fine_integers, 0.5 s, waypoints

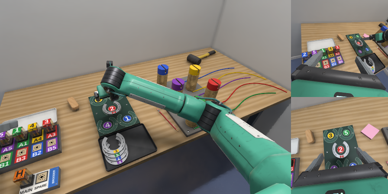R 724 -65 934, 59 5 -81, 9 -100 0, 110. L 561 287 1054, 73 -35 -59, -39 -92 6, 110. Camera 135 -27 1416, 71 -25 -65, -33 -94 0
72402,-6510,93365,-29582,-1323,-9705,10994,56119,28659,105404,25676,-4788,12826,11000

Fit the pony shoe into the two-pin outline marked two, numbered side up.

done
